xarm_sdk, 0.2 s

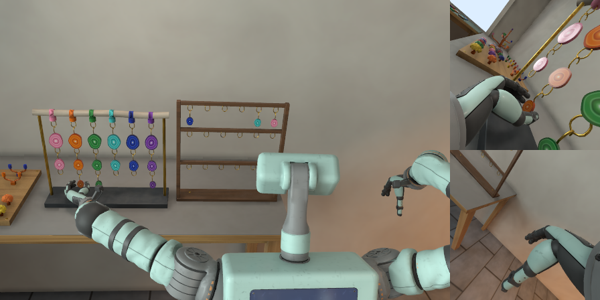R 386 -357 1024, 0 0 -100, 100 0 0, 81, tips 13 -10 103, 18 89 104, 3 90 105. L 719 622 871, 100 -1 0, -1 -100 0, 30, tips 13 -18 104, 18 -61 106, 3 -61 105. Base. Camera -585 250 1707, 88 -9 -47, -8 -100 6
right.set_servo_cartesian([386.3, -357.2, 1024.1, -179.9, -0.1, 90.0])
right.set_gripper_position(850)
right.move_thumb(12.6, -10.3, 103.3)
right.move_index(17.8, 89.0, 104.3)
right.move_middle(3.4, 89.6, 105.3)
left.set_servo_cartesian([719.4, 622.1, 870.7, -30.3, -89.9, -150.1])
left.set_gripper_position(320)
left.move_thumb(12.9, -18.2, 104.4)
left.move_index(17.9, -61.4, 105.7)
left.move_middle(3.0, -61.0, 104.8)
base.move(0.0, 0.0, 0.0)

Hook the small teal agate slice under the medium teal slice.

right.set_servo_cartesian([386.3, -357.1, 1024.2, -179.9, -0.2, 89.9])
left.set_servo_cartesian([717.8, 621.9, 870.7, -28.1, -89.9, -152.4])
left.set_gripper_position(330)
left.move_thumb(12.7, -17.3, 104.4)
left.move_index(17.8, -61.6, 105.7)
left.move_middle(3.0, -61.2, 104.8)
